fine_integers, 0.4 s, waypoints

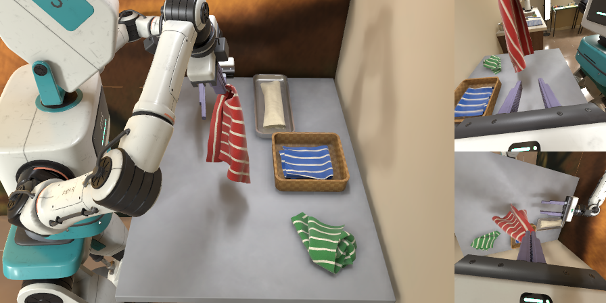R 425 -27 376, 25 41 -88, 13 89 45, 3. L 422 151 160, -4 -86 -51, -100 4 1, 45. Base. Camera 357 -829 938, 8 72 -68, 99 -10 0
42533,-2660,37619,2650,28410,6490,251,42216,15070,16013,15580,-16066,8805,4507,0,0,0

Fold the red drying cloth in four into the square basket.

44274,-3671,37987,5074,27822,5960,94,41649,13070,16702,17029,-15640,9145,4207,-7,4,1
